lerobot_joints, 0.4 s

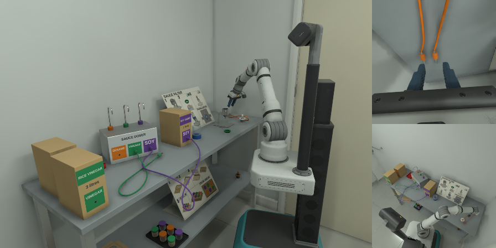R joints 65 30 85 20 43 -43, 395 -585 922, 38 -25 -89, 56 83 0, 34. Torso joints 350. Base. Camera 92 1397 1370, 32 -90 -29, -95 -32 -4
{"j1.pos": 64.6, "j2.pos": 30.4, "j3.pos": 84.9, "j4.pos": 20.0, "j5.pos": 43.0, "j6.pos": -42.8, "grip.pos": 31, "t1.pos": 349.5, "forward.pos": 0.0, "left.pos": 0.0, "turn_left.pos": 0.0}

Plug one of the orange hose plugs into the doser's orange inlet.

{"j1.pos": 64.1, "j2.pos": 35.4, "j3.pos": 82.1, "j4.pos": 23.5, "j5.pos": 39.8, "j6.pos": -47.0, "grip.pos": 31, "t1.pos": 349.6, "forward.pos": 0.0, "left.pos": 0.0, "turn_left.pos": 0.0}
